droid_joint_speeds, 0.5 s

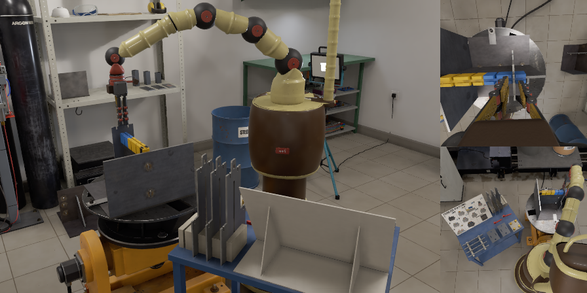R joints 65 49 14 55 -1 62 -21, 360 -704 934, -1 -1 -100, -69 -73 1, 24. Torso joints 225. Base. Camera 1953 131 1439, -91 -22 -34, -23 97 -1

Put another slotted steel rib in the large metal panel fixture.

[0.00, -0.01, -0.02, -0.01, 0.00, 0.04, 0.00, 0.82, 0.000, 0.000, 0.000, 0.000]
